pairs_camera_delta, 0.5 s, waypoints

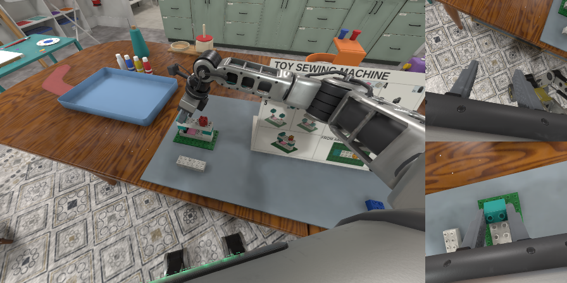R -103 -89 544, -44 46 77, 25 -76 60, 31. L -486 57 122, 6 14 99, 99 9 -7, 54. Base. Head -14 52. Camera 484, 0 -61 -79

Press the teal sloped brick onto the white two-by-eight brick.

R: position x=+0 y=+0 z=+0 grip=+14 | L: position x=+0 y=+0 z=+0 | base forward=+0 left=+0 turn_left=+0.0
